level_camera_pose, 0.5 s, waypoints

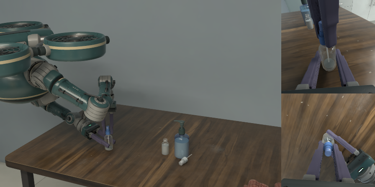R -162 700 1590, 0 100 0, -100 0 5, 22. L -156 757 1586, 79 34 -52, -55 1 -83, 33. Camera 1539, -1 31 95, 100 2 0
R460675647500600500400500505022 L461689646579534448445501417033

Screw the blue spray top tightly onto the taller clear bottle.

R460675647500600500464500593000 L461690646578534448445500417024
